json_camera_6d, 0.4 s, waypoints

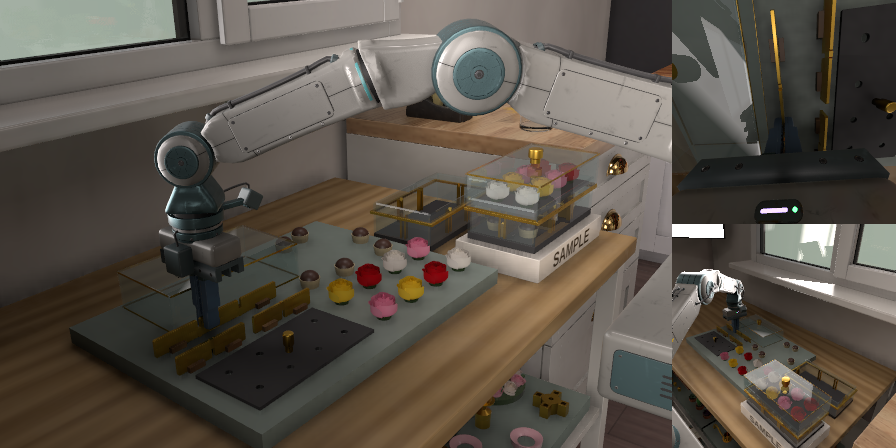R -170 124 928, 4 94 35, 76 20 -61, 3. Base. Camera 480, -4 -94 -35
{"arm": {"position": [-0.170, 0.124, 0.928], "rotation": [0.644, -0.292, 0.707, 0.764, 0.199, -0.614], "gripper": 0.003}, "base": [0.000, 0.000, 0.000]}

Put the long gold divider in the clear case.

{"arm": {"position": [-0.163, 0.088, 0.925], "rotation": [0.650, -0.288, 0.703, 0.759, 0.202, -0.619], "gripper": 0.000}, "base": [0.000, 0.000, 0.000]}
